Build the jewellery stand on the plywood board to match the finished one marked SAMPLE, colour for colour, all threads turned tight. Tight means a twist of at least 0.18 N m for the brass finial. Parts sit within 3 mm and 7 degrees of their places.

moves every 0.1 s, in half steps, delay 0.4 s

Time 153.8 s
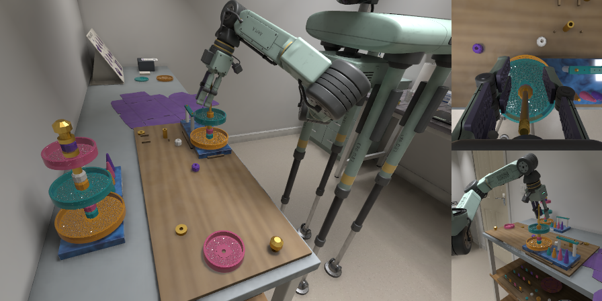C532 R484562427467593487462500593040e558532368

R474600512508500479500
R488600510504500489500
R495592507
R499570504
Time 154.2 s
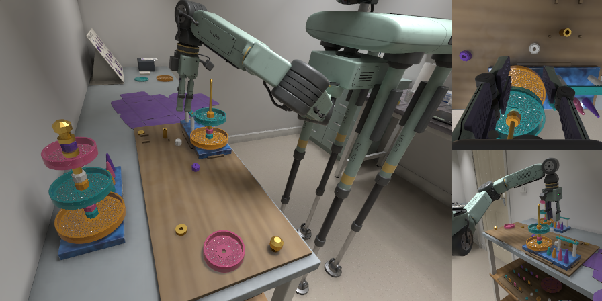C532 R469569427490599496462500593040e541536375

R499544502
R500520500
hold
hold
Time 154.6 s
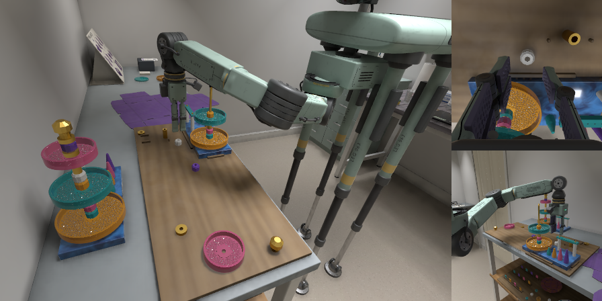C532 R465589429501600500463500593040e535546375

hold
hold
R500508500
R500518500
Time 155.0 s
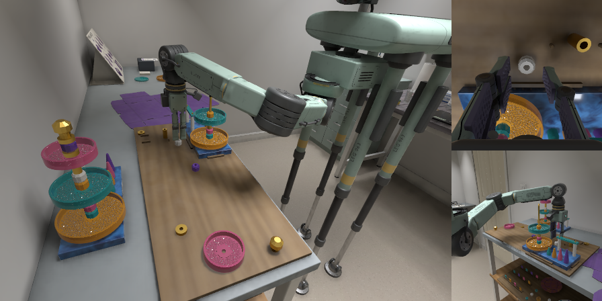C532 R465595429500600500463500593040e535549374

R500528500
R500530500500498500500
R500526500
R500516500
hold
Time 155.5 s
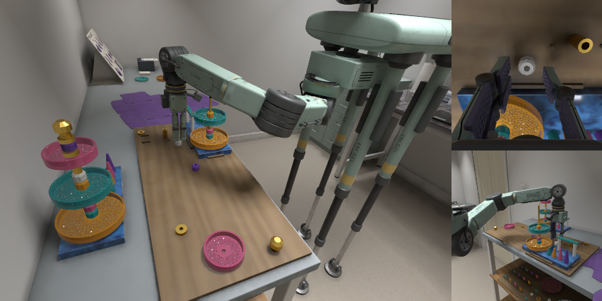C532 R465597429500600500463500593040e535550374

hold
hold
hold
hold
